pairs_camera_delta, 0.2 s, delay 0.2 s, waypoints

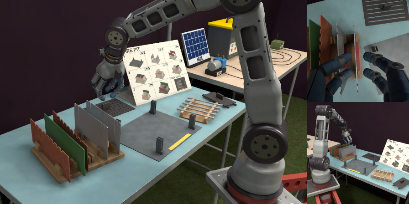R -173 -34 1124, -27 72 64, 78 -23 58, 21, tips 18 -19 146, 18 18 147, -18 18 146, -18 -19 147. Base. Camera 681, 6 -90 -42

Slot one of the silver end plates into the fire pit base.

position x=-51 y=+47 z=-12 rotation rx=+0.0 ry=-1.6 rz=-0.7 grip=+1 thumb thumb_x=+0 thumb_y=+0 thumb_z=+0 index index_x=+0 index_y=+0 index_z=+0 middle middle_x=+0 middle_y=+1 middle_z=+1 ring ring_x=+0 ring_y=+0 ring_z=+0 | base forward=+0 left=+0 turn_left=+0.0
